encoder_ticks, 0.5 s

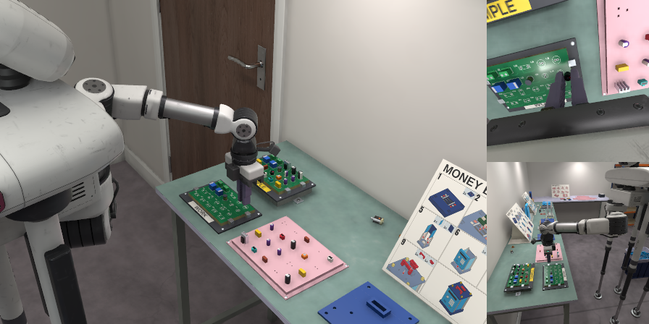R joints -59 103 99 106 80 77 -36, 725 56 63, 0 -1 -100, -15 -99 1, 11. Torso joints 601. Base. Camera -142 -839 953, 59 61 -53, 72 -69 1
1377,3220,3177,3258,2954,2928,1636,11,601,0,0,2048

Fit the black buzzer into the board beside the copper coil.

1263,3211,3195,3271,2970,2914,1737,0,601,0,0,2048
